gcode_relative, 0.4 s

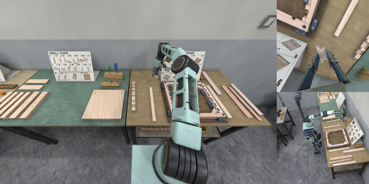R 740 -30 108, 10 9 -99, -64 77 0, 30. Base. Head 0 49. Camera -3 135 687, 66 0 -75, 0 -100 0

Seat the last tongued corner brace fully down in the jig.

G91 G1 X-9.6 Y-13.5 Z4.3 A-0.5 B0.8 C-15.9 S21.9
